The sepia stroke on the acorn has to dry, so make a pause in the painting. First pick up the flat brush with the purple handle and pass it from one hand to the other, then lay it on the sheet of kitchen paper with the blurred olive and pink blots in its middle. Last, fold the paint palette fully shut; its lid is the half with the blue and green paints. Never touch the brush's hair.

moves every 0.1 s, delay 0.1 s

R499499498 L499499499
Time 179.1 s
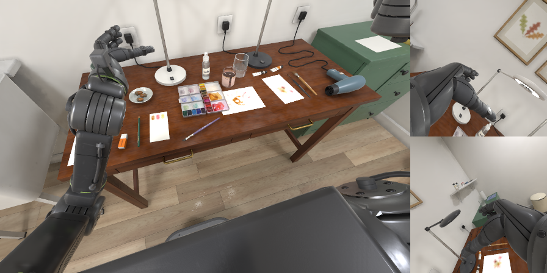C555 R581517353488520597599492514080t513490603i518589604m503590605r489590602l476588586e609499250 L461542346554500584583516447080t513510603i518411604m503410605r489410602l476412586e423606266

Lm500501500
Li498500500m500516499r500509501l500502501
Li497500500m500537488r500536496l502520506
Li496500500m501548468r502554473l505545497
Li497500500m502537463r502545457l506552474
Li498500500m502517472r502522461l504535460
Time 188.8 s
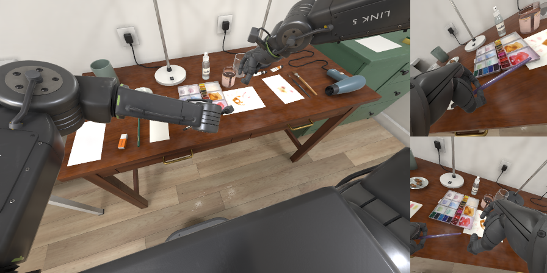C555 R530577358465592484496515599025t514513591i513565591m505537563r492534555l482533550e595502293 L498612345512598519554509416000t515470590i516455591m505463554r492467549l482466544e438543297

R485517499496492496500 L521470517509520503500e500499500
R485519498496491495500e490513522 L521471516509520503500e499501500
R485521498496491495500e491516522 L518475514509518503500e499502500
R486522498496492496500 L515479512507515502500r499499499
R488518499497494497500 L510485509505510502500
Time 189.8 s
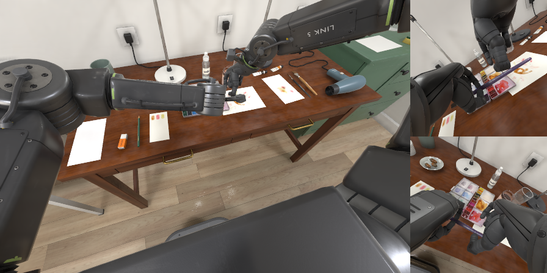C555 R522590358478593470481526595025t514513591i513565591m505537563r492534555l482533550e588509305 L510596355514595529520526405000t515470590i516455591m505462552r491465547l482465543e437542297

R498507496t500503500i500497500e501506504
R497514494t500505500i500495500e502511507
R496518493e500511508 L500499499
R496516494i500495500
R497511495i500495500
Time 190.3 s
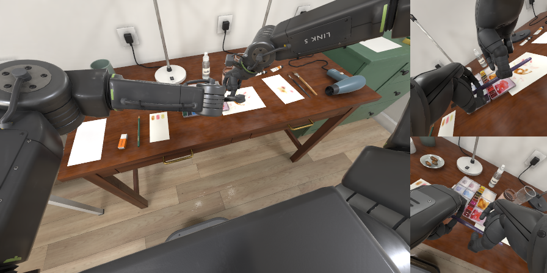C555 R521594357478593470481526595019t514517591i514561591m505537563r492534555l482533550e588511307 L509596354515595529520526406000t515470590i516455591m505462552r491465547l482465543e437543297

Rt500501500
Rt501503500i501495500
Rt501504500i501495500
Rt501504500
Rt500504500i500495500
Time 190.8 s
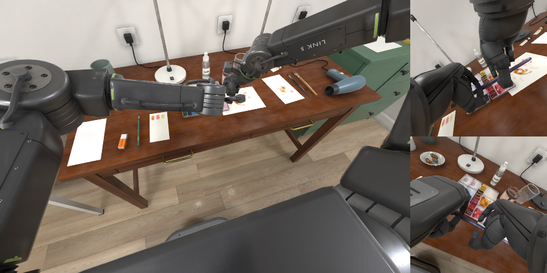C555 R520597356478593470481526595012t514521591i515554591m505537563r492534555l482533550e587512308 L510596354515595529520526406000t515470590i516455591m505462552r491465547l482465543e437543297

Rt500503500i500495500
Rt500503500
Rt500503500i500495500
Rt500504500i500495500
Ri501495500
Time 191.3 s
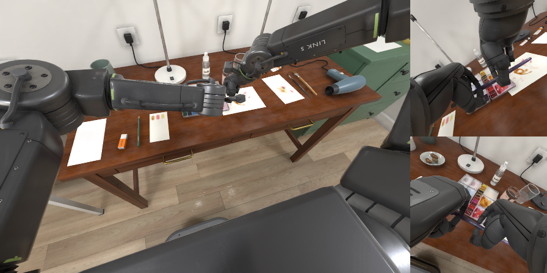C555 R520597356478593470481526595004t514525591i515548592m505537563r492534555l482533550e587512308 L510596354515595529520526406000t515470590i516455591m505462552r491465547l482465543e437543297

Rt500504500i500498500
Rt500501499i500498499m500500499
Rt501504497i501496497m500500497r500500498l501500498
hold
Rt500506497i501494497m500500497r500500497
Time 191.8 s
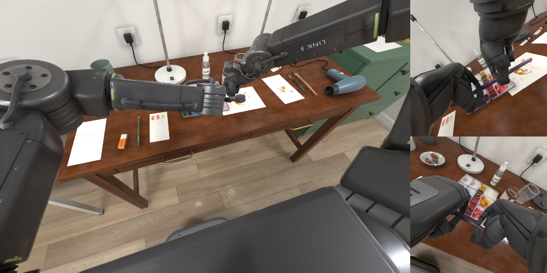C555 R520597356478593470481526595001t514528591i516545592m505537562r492534555l482533550e587512308 L510596354515595529520526406000t515470590i516455591m505462552r491465547l482465543e437543297

Rt500505498m500500497l501500498
Rr500500498
Rm500500497r500500498l500500498
Rr500500498l500500498
Lt502490495i501508497r500499500
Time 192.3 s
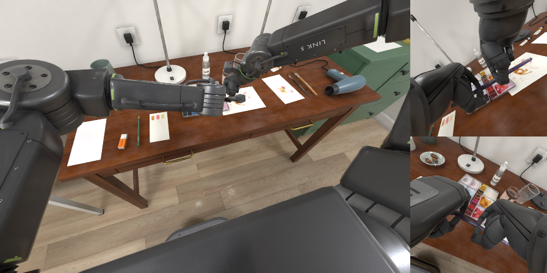C555 R520597356478593470481526595000t515528590i516544592m506537557r492534551l482533546e587512308 L510596354515595529520526406000t515470590i516455591m505462552r491465547l482465543e437543297

Rm500500498r500500498l500501498 Lt502496504i499498507m500500502
Lt499513514i496478515m500501504r500500501l500501501
Lt495529514i496463512m500500505r500501505l501502502
Rm500501498r500501499l500501499 Lt497538509i497463505m500501505r500501504l501502505
Lt499527502i501478499m500500505r500501506l500501503
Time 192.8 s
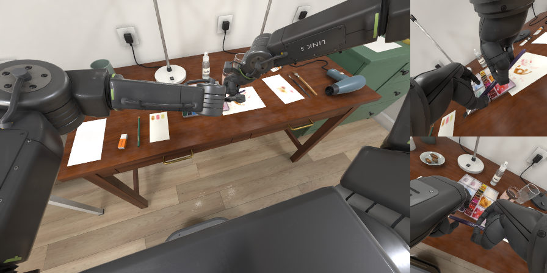C555 R520597356478593470481526595000t514528590i516544592m506537555r492533549l482534544e587512308 L510596354515595529520526406029t513487604i511428607m505463557r491465550l482466544e437543297

Lt501515498i502489497m500500505
Lt500507498m500500504r500501504l500500501
Rr500501499 Lt500504499m500500502r500500502
Ll501500501
Re505508502 Li500497499l500500501
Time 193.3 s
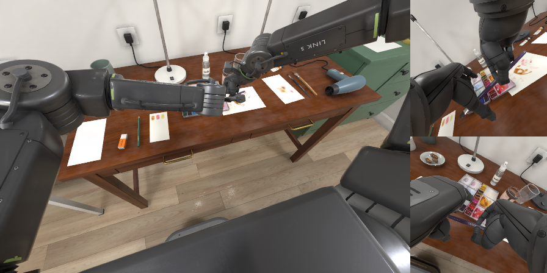C555 R520597356478593470481526595000t514528590i516544592m506538553r492535548l482535543e587512308 L510596354515595529520526406059t512511603i513414605m505463562r491466555l482467548e437543297

R499499499t501503499i501497498m500500501e509515503 Ll500500501
R502499499t501502500m500499502r500500501l500500501e514518501 L496493496l500500501
R510499500501501500500m500499503r500500502l500499502e517516497 L489477489l500500501e489476495
R520499499501502500500 L477466481e477462489
R531498497503504501500t500503499m500500502r500500502 L462467474e466452482
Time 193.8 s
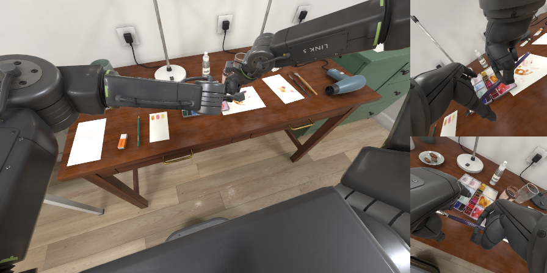C555 R522596356478593470481526595000t515528591i516544592m506537555r492535549l482534545e591516307 L508592353515594529520526406060t513511603i513412604m505463562r491466556l482467549e436540296

R540498494505507502500 L450477470l501500501e456461477
R547499491507512503500 L442487470e447478474
R550500490509516504500 L439494470e443493472
R550501492510519505500t501504498 L437497471e439499467
R549503496510520505500t501505498i500496498 L437499471e442500463
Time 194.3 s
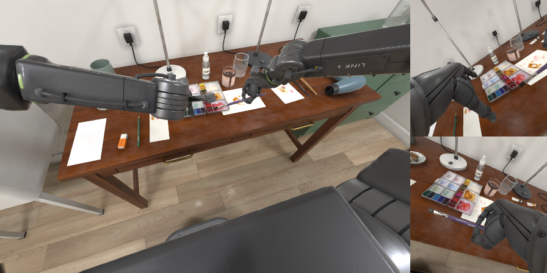C555 R539596354470594482494517598000t514528591i516544592m506537557r492535550l482534545e607523296 L487585342515594530520527406060t513511603i513412604m505463562r491466556l482467550e418527288

R548505502510521505500m500500499r500500499 L437499471e443501457
R546507508509522505500t501505498i500495498l500501499 L437499470e446503452
R543510514508523504500t501505498i501495497m500500498r499501498 L437499470e448504446
R542512519506524504500 L437499470e450506440
R541513524505524503500m500501498l501500499 L438499471e454509435
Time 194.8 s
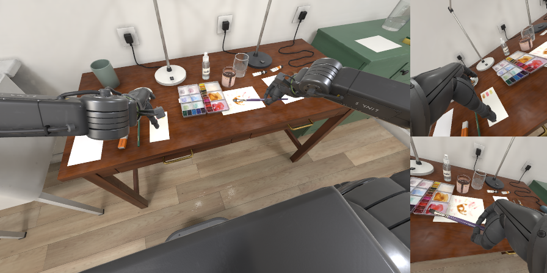C555 R557598357462592503520505598000t515528591i516544592m506537556r492535549l482534545e622553279 L465584332515594530520526406060t513511603i513412604m505463562r491466556l482467550e394528271

R540514528503524503500 L441499472e461511434
R538514532502524502500 L449499476
R538513536502525501500 L460499480
R538513540501525500500 L475499488
R537514542500525499500
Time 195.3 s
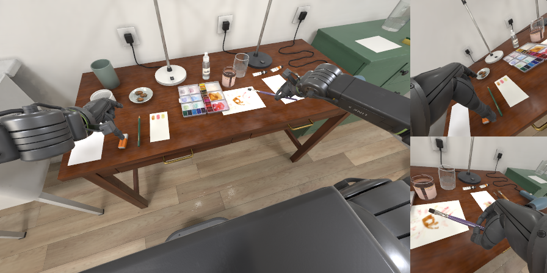C555 R574604371462590521553503585000t515528591i516544592m506538554r491536548l482534544e622561279 L441584322515594529520526406060t513511603i513412604m505463562r491466556l482467550e379532246

R534515544498525498500
R532515545497525497500e469532536 L499500499
R530513544496524496500e468518540
R530510542496523495500e468508541
R530507539496522494500e466506540
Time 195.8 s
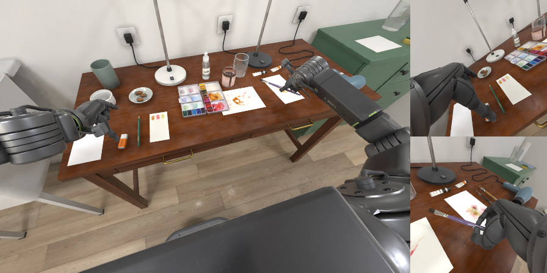C555 R587610388471592528576505565000t515528591i516544592m506538554r491536548l482534544e612576290 L439584321515595529520526406060t513511603i513412604m505463562r491466556l482467550e377533242

R529506535496521493500
R527505530496519492500
R524508524496516493500
R518516517497512494500
R512523510498508496500e481498516
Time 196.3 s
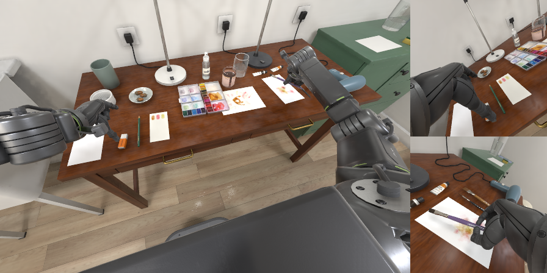C555 R599614403487595527592501540000t515528591i516544592m506538554r491536548l482534544e598577305 L440584321515595529520526406060t513511603i513412604m505463562r491466556l482467550e377533242

R507527505499505497500e488497511
R505525501e494497506
R503521499e496500503
R501515499e497500502
R501509499
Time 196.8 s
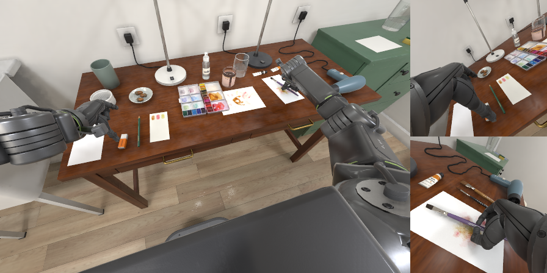C555 R602624405491596526594499535000t515528591i516544592m506538554r491536548l482534544e593577309 L440584321515595529520526406060t513511603i513412604m505463562r491466556l482467550e377533242

hold
hold
R500499498
hold
hold
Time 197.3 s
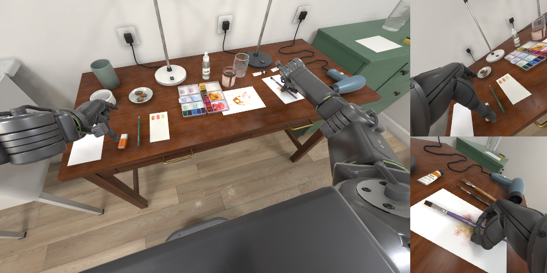C555 R602626405492596526594499535000t515528591i516544592m506538554r491536548l482534544e593577309 L440584321515595529520526406060t513511603i513412604m505463562r491466556l482467550e377533242

Ri501496498r500500499
Rt500502499i500498499
Rt500499500i500501500r500500501
Rr500500501
Rt500498500i500502500
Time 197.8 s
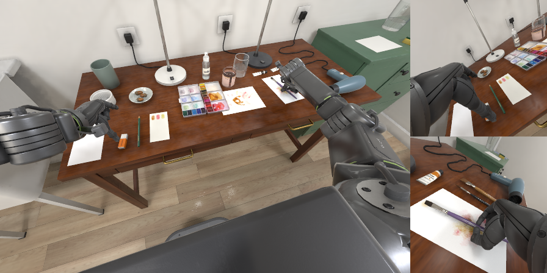C555 R602626405492596526594499535001t514527591i516545592m506538554r491536548l482534544e593577309 L440584321515595529520526406060t513511603i513412604m505463562r491466556l482467550e377533242

Rt500498500i500502500
Rt500496500i499504499
Rt500495500i499509500m500499504r500500502l500499502
Rt500498500m500499506l500499504
Rt500501500m500499506r500498503l500499504
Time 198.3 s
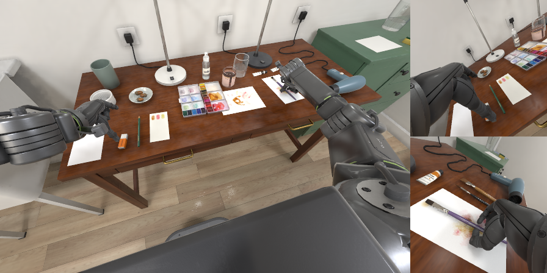C555 R602626405492596526594499535007t514523591i515549591m506538554r491536549l482534544e593577309 L440584321515595529520526406060t513511603i513412604m505463562r491466556l482467550e377533242

Rm500500505r500499504
Rr500499502e500496502
R500498499r500500502l500500501
R500497499r500500502l500500501
R500496499l500500501e501494502
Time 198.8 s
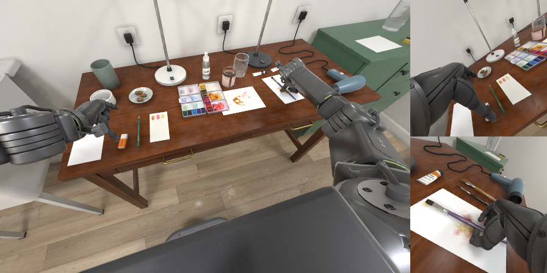C555 R602626405492596526594499535009t514524591i515555592m506537562r491534554l482533548e594576309 L440584321515595529520526406060t513511603i513412604m505463562r491466556l482467550e377533242

R499490499l501500501e503490502
R500482498e507485501
R499472495e512480499
R498462492r500499500l500500501e516475496
R495453485e522468491
